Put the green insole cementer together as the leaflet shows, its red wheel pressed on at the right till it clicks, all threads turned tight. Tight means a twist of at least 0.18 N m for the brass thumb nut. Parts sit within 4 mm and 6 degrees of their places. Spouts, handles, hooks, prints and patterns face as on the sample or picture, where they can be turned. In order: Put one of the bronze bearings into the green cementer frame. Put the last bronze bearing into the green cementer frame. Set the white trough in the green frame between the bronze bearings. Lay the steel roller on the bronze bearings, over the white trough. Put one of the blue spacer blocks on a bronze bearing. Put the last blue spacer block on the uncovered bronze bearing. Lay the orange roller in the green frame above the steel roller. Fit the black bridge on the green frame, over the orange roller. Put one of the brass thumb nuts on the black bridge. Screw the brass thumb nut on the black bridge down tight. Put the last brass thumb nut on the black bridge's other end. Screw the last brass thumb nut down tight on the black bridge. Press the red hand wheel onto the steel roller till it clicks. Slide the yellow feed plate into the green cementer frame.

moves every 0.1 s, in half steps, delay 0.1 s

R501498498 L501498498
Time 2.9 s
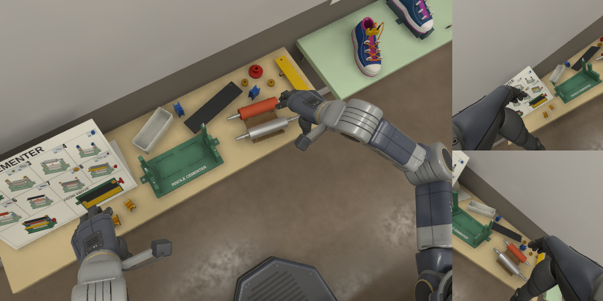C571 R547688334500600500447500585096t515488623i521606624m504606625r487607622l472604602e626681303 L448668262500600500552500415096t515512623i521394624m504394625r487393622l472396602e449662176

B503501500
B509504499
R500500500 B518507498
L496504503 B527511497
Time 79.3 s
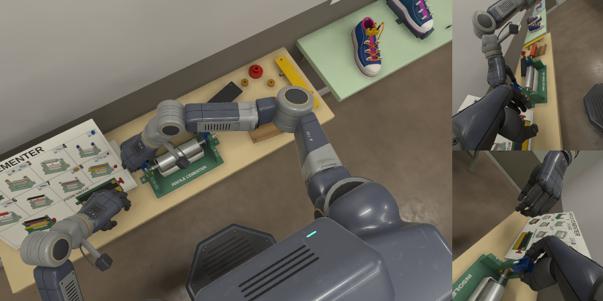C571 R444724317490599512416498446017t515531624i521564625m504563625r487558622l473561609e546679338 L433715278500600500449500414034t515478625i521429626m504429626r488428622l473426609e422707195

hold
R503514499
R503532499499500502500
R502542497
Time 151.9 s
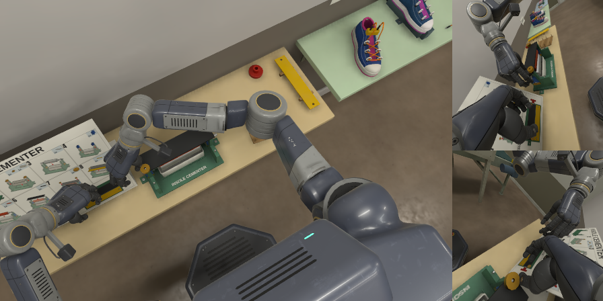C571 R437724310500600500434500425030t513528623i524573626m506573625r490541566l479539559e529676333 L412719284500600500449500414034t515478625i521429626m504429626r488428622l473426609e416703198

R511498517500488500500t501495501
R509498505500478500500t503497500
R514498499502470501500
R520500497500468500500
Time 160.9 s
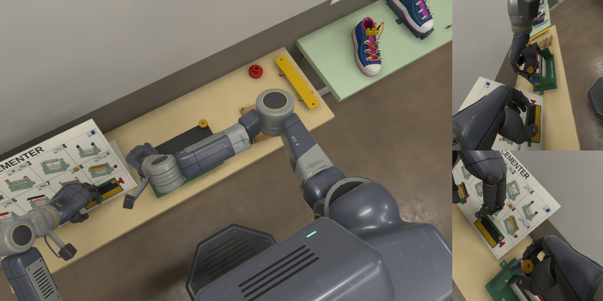C571 R446725312500600500426500567037t515521625i524573626m506573625r490541566l479539560e534677335 L413718284500600500449500414034t515478625i521429626m504429626r488428622l473426609e416703198

hold
R504494500
R506476501 L503490499
R507456504 L503482499
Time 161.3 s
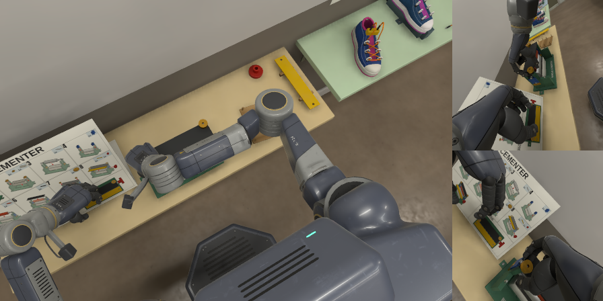C571 R446723312500600500426500567037t515521625i524573626m506573625r490541566l478539560e534677335 L413718284500600500449500414034t515478625i521429626m504429626r488428622l473426609e416703198

R505448503 L503482499
R504454500e494472506 L504484497
R503472499 L504490497
L503496499
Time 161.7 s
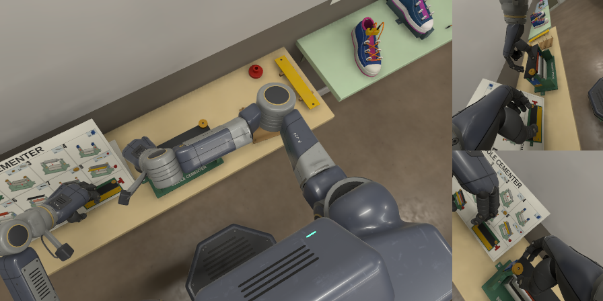C571 R446714313500600500426500567037t515521625i524573626m506573625r490541566l478539560e533672337 L413715283500600500449500414034t515478625i521429626m504429626r488428622l473426609e415701199

hold
hold
B500499500
B500493500
B501482500
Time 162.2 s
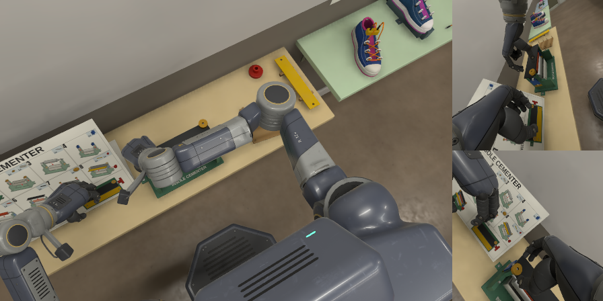C571 R446714313500600500426500567037t515521625i524573626m506573625r490541566l478539560e533672337 L413715284500600500449500414034t515478625i521429626m504429626r488428622l473426609e415701199

B501468501
B501457502
B501448502
B502442501
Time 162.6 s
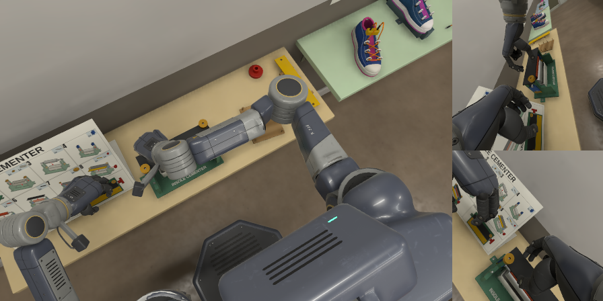C571 R459714320500600500425500567037t515521625i524573626m506573625r490541566l478539560e550672347 L426715291500600500450500414034t515478625i521429626m504429626r488428622l473426609e431701208

B502439501
B502440502
B502443502
B502448501
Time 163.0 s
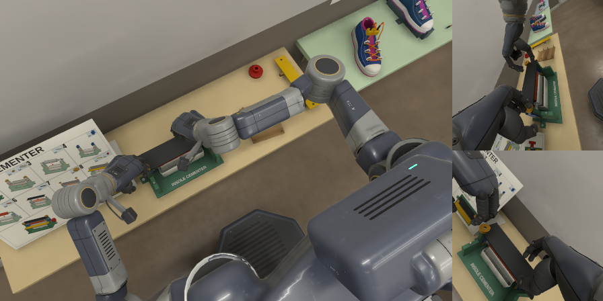C571 R483714334500600500425500566037t515521625i524573626m506573625r490541566l478539560e571672360 L449715305500600500450500413034t515478625i521429626m504429626r488428622l473426609e454701222

B501456501
B501467501
B501480501
B500492500
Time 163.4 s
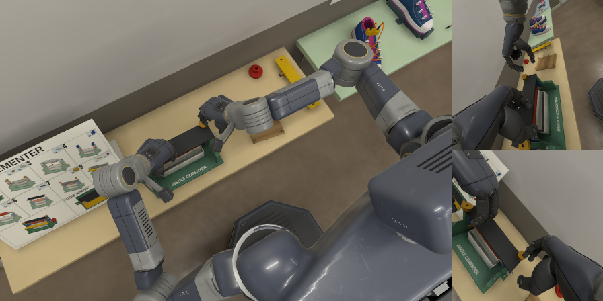C571 R499713344500600500425500566037t515521625i524573626m506573625r490541566l478539560e584672368 L465714314499600499450499413034t515478625i521429626m504429626r488428622l473426609e467701229

hold
hold
hold
hold
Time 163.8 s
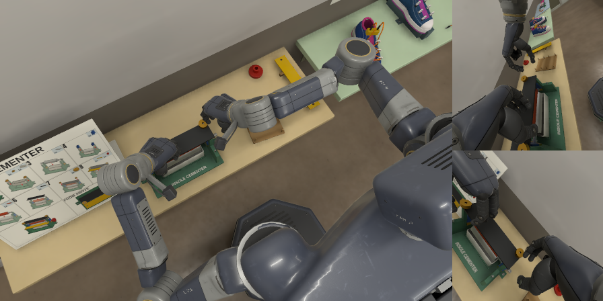C571 R498714343500600500425500566037t515521625i524573626m506573625r490541566l478539560e585672368 L464715314500600500450500413034t515478625i521429626m504429626r488428622l473426609e468701229

hold
hold
hold
hold
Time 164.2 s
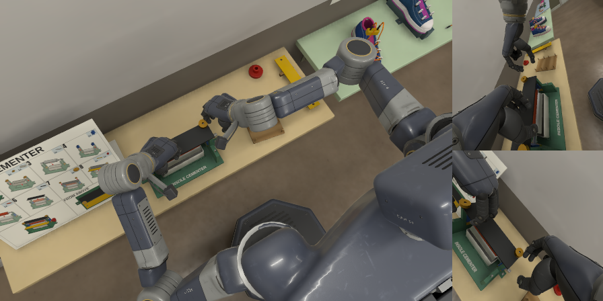C571 R499714344500600500425500566037t515521625i524573626m506573625r490541566l478539560e585672368 L465715314500600500450500413034t515478625i521429626m504429626r488428622l473426609e468701229

hold
hold
Lt500504500i500495501m500498500r500501499
Lt499514501i501484502m500489501r500513493l501506499
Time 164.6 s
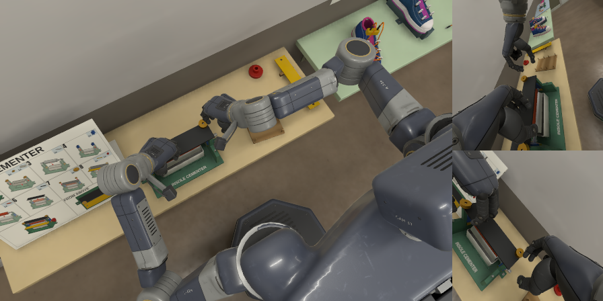C571 R498714343500600500425500566037t515521625i524573626m506573625r490541566l478539560e585672368 L465715314500600500450500413034t515478625i521429626m504429626r488428622l473426609e468701229

Lt500526501i502476501m501477502r501527477l504522489
Lt500529498i503472497m502471500r502529457l507535469
Lt500521496m502477498r499517455l505526459
Lm501487498r501504471l501510465
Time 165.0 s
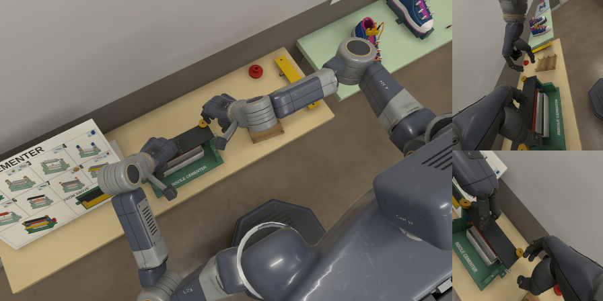C571 R498714343500600500425500566037t515521625i524573626m506573625r490541566l478539560e585672368 L465715314500600500450500413090t515506625i523400626m505402627r488460587l478457588e468701229

Lt500504499l500501483
Li500499500r501499497l501500495
Ll501500498
Lr500500499
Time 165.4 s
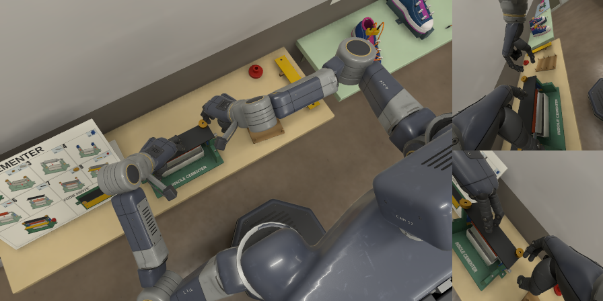C571 R498714343500600500425500566037t515521625i524573626m506573625r490541566l478539560e585672368 L465715314500600500450500413096t515513623i524394624m506394625r490460567l478461563e468701229

R514500503 L512498507t500493502i500511502m500507500r500500499l500500497
R534500513 L528500523502498501500t500488501i500512501m500512499l500500498
R557502525500498500500 L550502542503496502500t500489501i500513500m500511500
R573502533e577504523 L569500560505494503500t500489500i500508499m500511500
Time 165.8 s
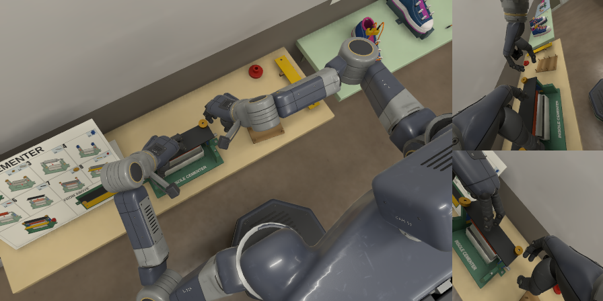C571 R501714345500600500425500566037t515521625i524573626m506573625r490541566l478539560e588672370 L467715316500600500451500413089t515506625i524404626m506401625r490460566l478461560e468702231

R583502536500498500500 L580500569505494503500t500497500i500501500m500503500
R588504539500496500500 L583502573505494503500t500498500i500502500m500502500e492504555
R590504540 L580504573506492501500t500497500i500503500m500501500e493502561
R593504539500498500500 L579506572508492502500t500490500i500507500m500505500r500500498l501499498e499502566
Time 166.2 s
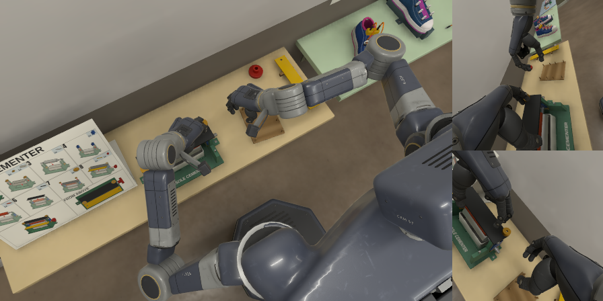C571 R521715354500600500423500564037t515521625i524573626m506573625r490541566l478539560e614675374 L486716334498600504455502411073t515498625i524410625m506409625r490460566l478461560e466704245

R593504539500496500500 L578508574508494502500t500499500i500501500m500501500r501500500l501500500e501500572
R592504541 L576512578506494501500t500501500i500498500m500501500r500500501
R590504540501498498500e613498468 L569518581505494503500i500497500r500500501l500500501
R590504540500496500500e611492455 L563522584507494504500
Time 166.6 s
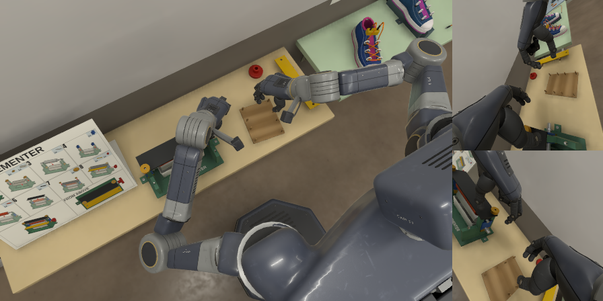C571 R542716363500600500422500562037t515521625i524573626m506573625r490541566l478539560e641676369 L502718351496600508460506408068t515494625i524412625m506411625r490460566l479461560e467703262

R590504540e610492445 L557526586508494502500
R590504540500498500500 L553532585506494501500
R590504540501498498500 L547536587505494503500
R591504538501498498500 L544538589505494503500
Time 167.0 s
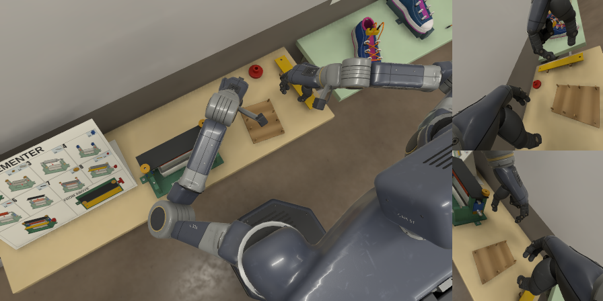C571 R562717373499600500420499561037t515521625i524573626m506573625r490541566l478539560e664674354 L515725371494599511464508407069t515495625i524412625m506411625r490460566l479461560e473702279

R588504539500498500500e571480428 L542540588506494501500
R580504537500496500500e555480435 L540540587506494501500
R570502531 L539540589506494501500
R558502524 L539540589506494501500
